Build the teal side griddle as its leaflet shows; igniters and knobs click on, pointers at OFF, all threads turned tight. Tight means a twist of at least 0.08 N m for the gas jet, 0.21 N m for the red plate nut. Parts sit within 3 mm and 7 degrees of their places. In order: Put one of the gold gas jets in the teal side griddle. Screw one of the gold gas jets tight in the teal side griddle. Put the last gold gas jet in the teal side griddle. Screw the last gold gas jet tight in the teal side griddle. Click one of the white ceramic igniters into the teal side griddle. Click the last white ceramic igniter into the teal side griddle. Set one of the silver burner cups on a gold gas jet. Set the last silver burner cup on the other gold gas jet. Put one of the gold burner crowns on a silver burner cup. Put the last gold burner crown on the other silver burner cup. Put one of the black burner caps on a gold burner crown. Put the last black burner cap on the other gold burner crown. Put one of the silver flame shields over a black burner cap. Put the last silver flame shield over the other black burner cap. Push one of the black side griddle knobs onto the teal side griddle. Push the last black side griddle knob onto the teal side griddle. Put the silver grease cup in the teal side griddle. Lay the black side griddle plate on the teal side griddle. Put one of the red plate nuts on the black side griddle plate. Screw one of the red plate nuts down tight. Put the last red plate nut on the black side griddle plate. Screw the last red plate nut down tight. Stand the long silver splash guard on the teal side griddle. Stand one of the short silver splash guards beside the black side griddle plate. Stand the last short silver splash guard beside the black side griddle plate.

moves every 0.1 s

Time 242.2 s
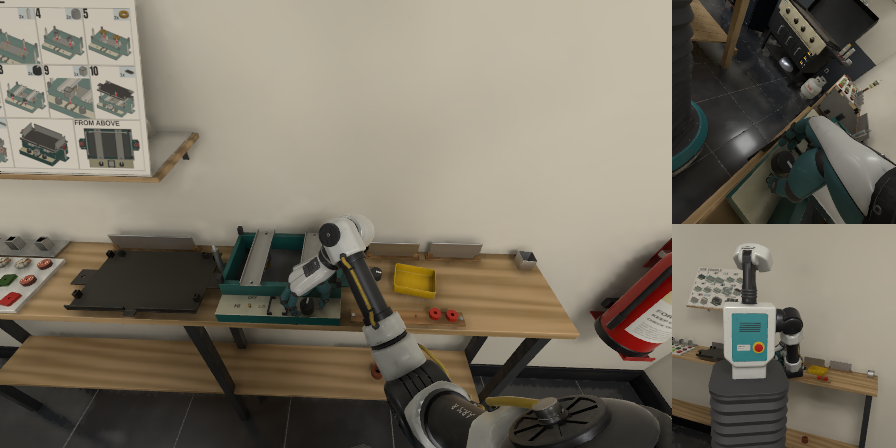C541 R482650352498600499405497469050t514515624i523577625m504582626r490541561l478540554e531627293 E472540

Rr500500502
Rt500501500m501497500r500499503l500500504
hold
Rr500500502
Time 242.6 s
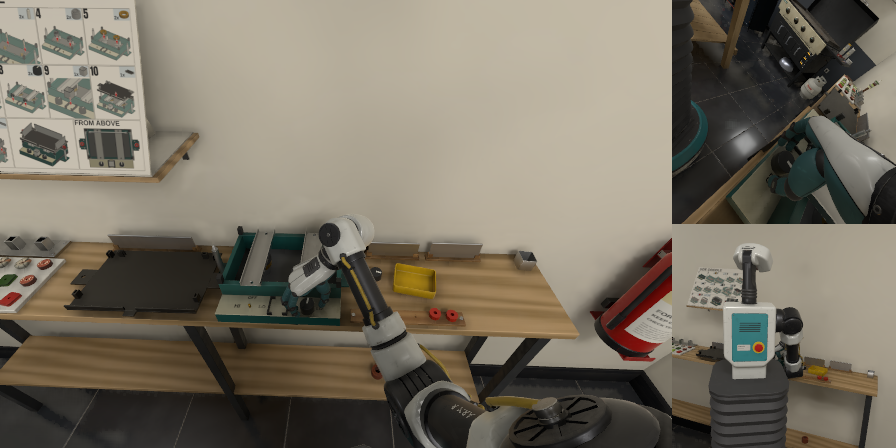C541 R482650352498600499405497469046t515516624i524577626m506577625r490540565l478539560e531627293 E472540

hold
R500491499t500499500i500502500m500502500
R501476500500501500500r500500501
R504466504500506500500
R510464508500513500500
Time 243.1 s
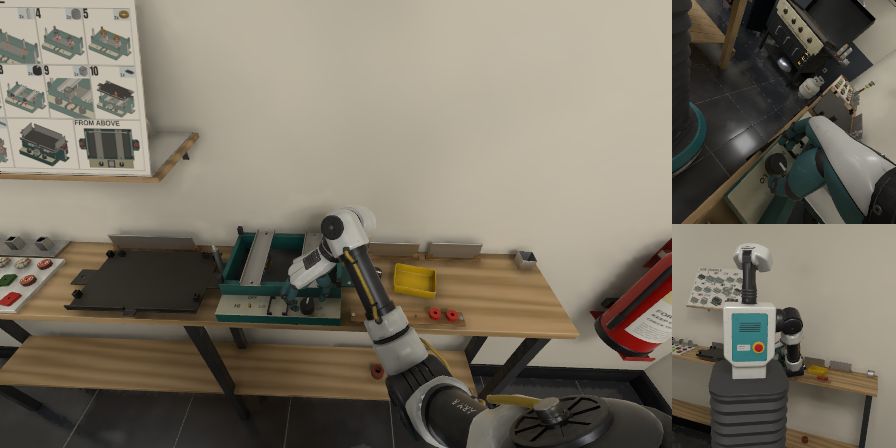C541 R483643353497600499404497472048t515515624i524578626m506579626r490540566l478539560e533625295 E472540

R515470511500517500500
R517475513500519500500
R518480514500520500500
R518483515500520500500
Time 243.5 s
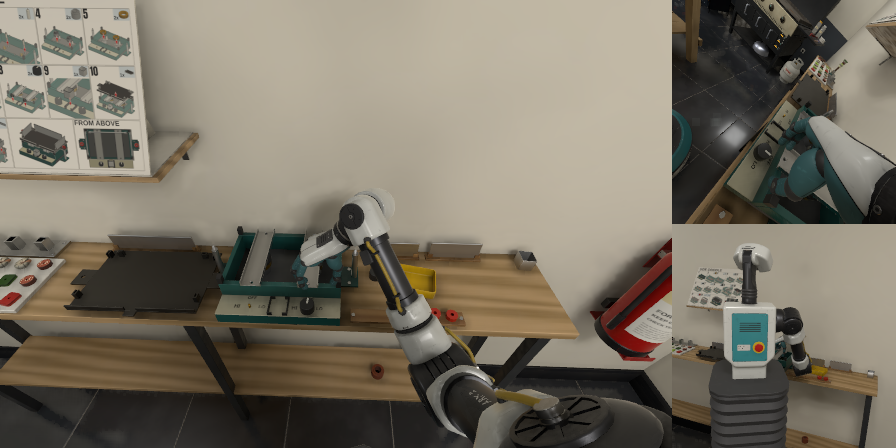C541 R489633358497600500400497497049t515515624i524579626m506579626r490540566l478539560e542623298 E472540

R517486515500520501500
R517488516500520501500
R518490517500520500500
R518492517501520500500
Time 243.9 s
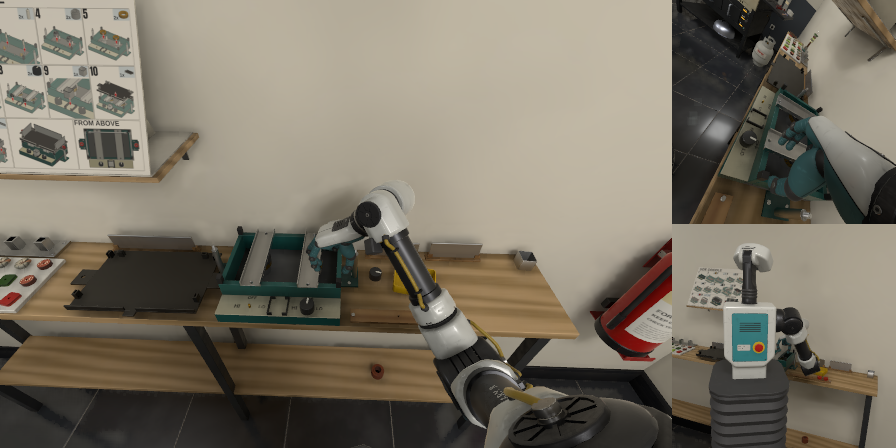C541 R497628365496600500403497525049t515515624i524579626m506579626r490540566l478539560e552620300 E472540

R517494517501520500500
R518496518501520500500
R518497519500520500500
R518499519500520500500
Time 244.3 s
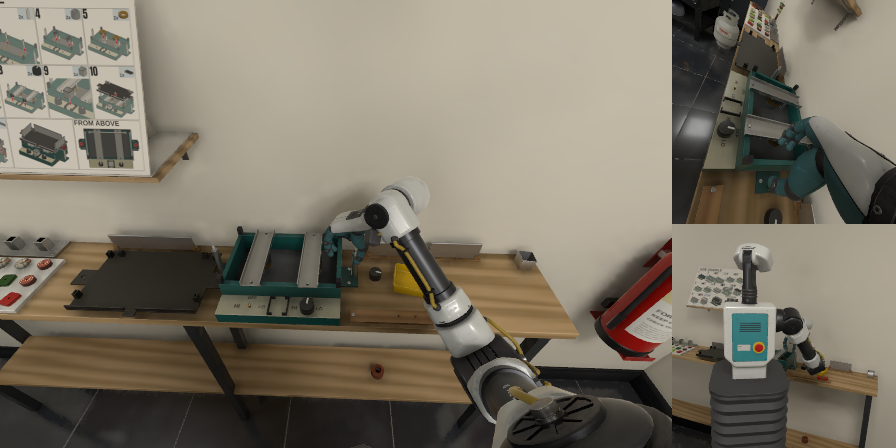C541 R504627373496600501414496551049t515515624i524579626m506579626r490540566l478539560e558618299 E472540

R518500519501520500500
R518501519501520499500
R518502518500519499500
R517503516500520500500
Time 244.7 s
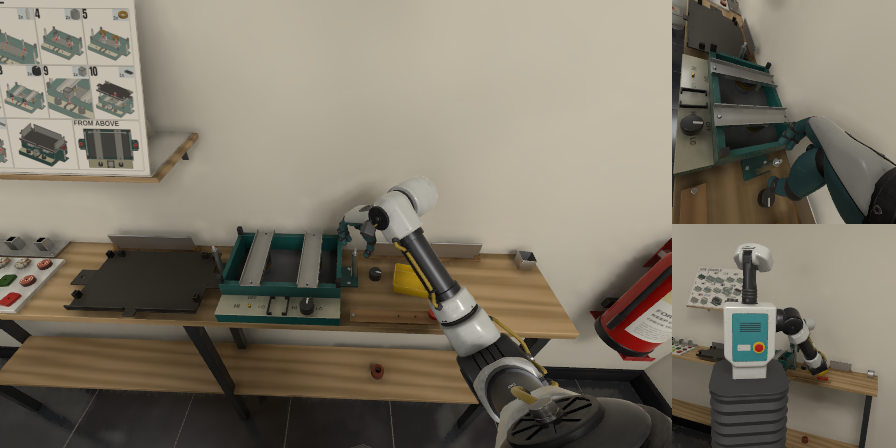C541 R512628381497600502431496572049t515515624i524579626m506579626r490540566l478539560e560618299 E472540

R517506514500520500500
R518509513500520499500
R517513509500519499500
R517519504499520499500
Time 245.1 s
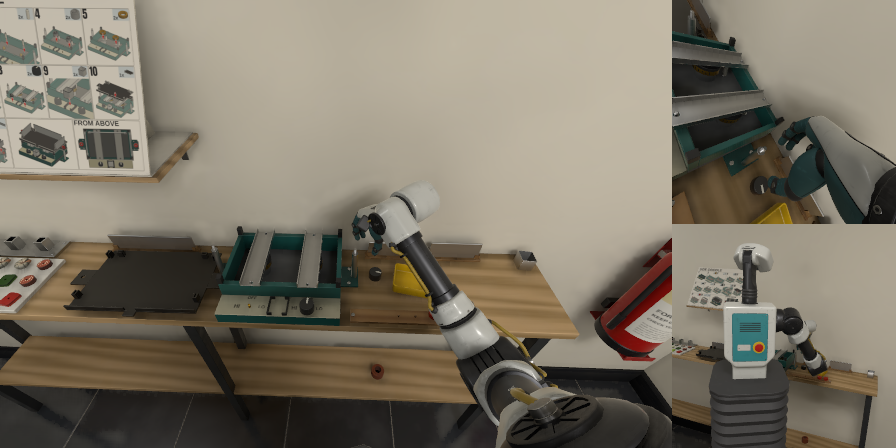C541 R519632386498600502453497588049t515515624i524579626m506579626r490540566l478539560e560619298 E472540

R516529499499519499500
R515539496498517498500
R511543495499513498500
R505537497499508499500
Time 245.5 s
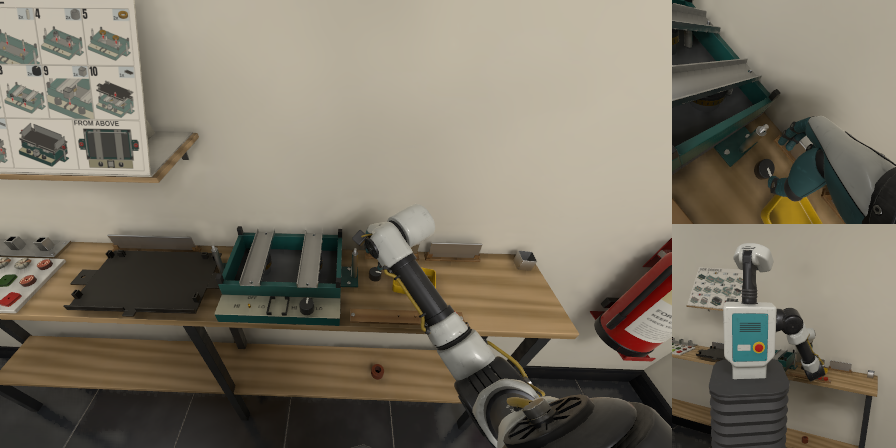C541 R525647386500600500475500597049t515515624i524579626m506579626r490540566l478539560e558624291 E472540

R501525498
R499511499
R500503499
hold
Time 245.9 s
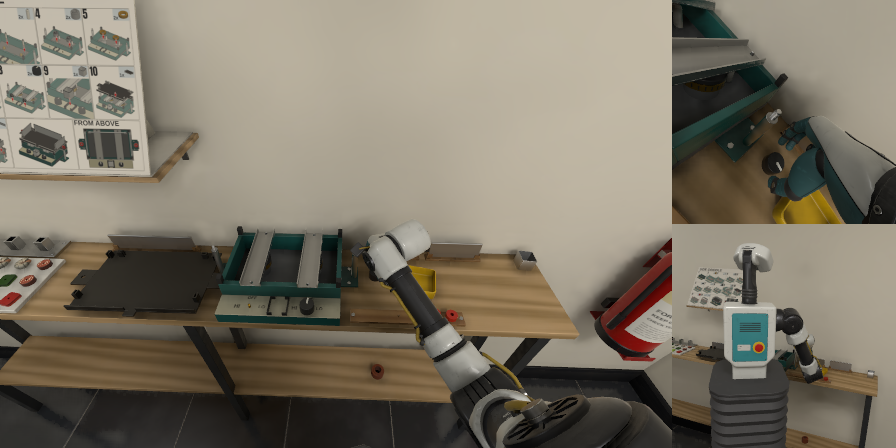C541 R526654386500600500478500598049t515515624i524579626m506579626r490540566l478539560e557625288 E472540

hold
hold
R500504500
R500511500t500506500i500494500m500494500
R500514499t500512500i500488500m500488500
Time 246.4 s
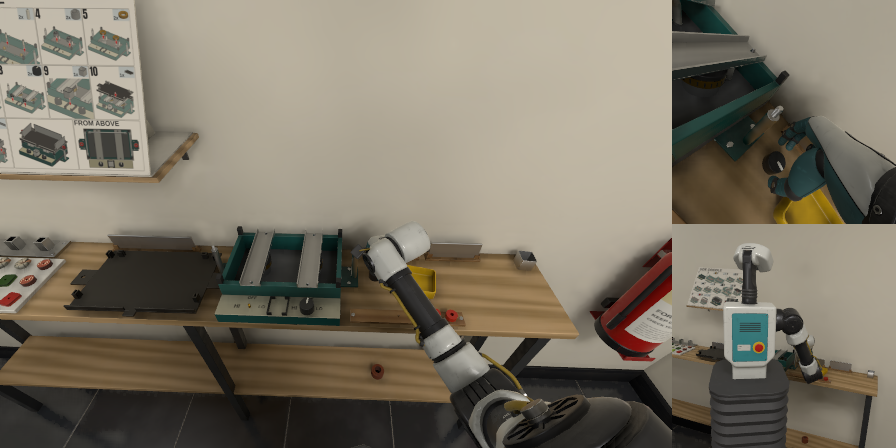C541 R526656386500600500478500598046t515516624i524577626m506578626r490540566l478539560e556626288 E472540

R499511499t500512500i500488500m500488500
R499506499t500510500i500494500m500494500
Rt501500499i500498499m500499499
Rt502520494i498490497m500491496r500500498l501500498
